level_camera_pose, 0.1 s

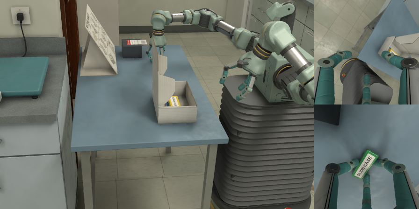R 26 851 2048, 0 100 0, 100 0 -7, 43, tips 0 -30 147, 26 15 147, -25 15 147. L 294 620 1250, -43 90 10, -86 -44 26, 81, tips 0 49 147, 42 -24 147, -42 -24 147. Base. Camera 867, 1 49 87, 100 -3 0
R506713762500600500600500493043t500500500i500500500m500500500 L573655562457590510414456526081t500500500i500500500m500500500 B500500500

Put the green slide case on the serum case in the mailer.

R506713762500600500600500493039t500499499i495497499m500499500 Lt500501500i500501500m500499500
